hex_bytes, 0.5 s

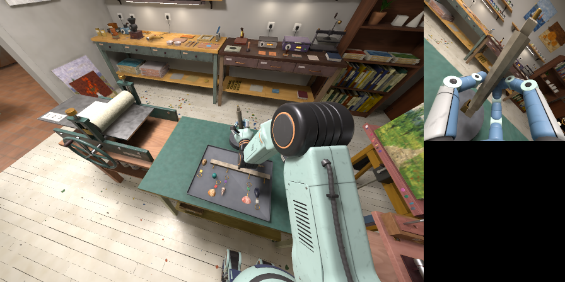R 165 533 572, 5 7 100, 96 -26 -3, 14, tips 0 -23 146, 6 9 140, -6 9 140. Base. Camera 729, 0 77 64, 100 0 0

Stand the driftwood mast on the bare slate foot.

7A69089156E28C9B1FFFF800800800800800800800800800800800800
